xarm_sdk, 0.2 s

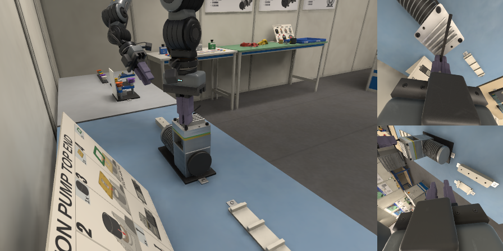R 299 -293 227, 0 71 -70, 0 -70 -71, 20. L 434 18 193, 0 0 -100, -25 97 0, 4. Base. Camera 854 408 434, -67 -61 -42, -66 75 -3
right.set_servo_cartesian([298.8, -292.5, 226.9, -134.8, 0.1, -0.2])
right.set_gripper_position(178)
left.set_servo_cartesian([433.8, 17.7, 192.8, -180.0, -0.3, -165.3])
left.set_gripper_position(40)
base.move(0.0, 0.0, 0.0)

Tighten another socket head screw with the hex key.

right.set_servo_cartesian([299.1, -292.5, 227.4, -134.8, 0.1, -0.2])
left.set_servo_cartesian([433.7, 17.7, 192.9, -180.0, 0.2, -193.8])
left.set_gripper_position(0)
base.move(0.1, 0.0, 0.0)
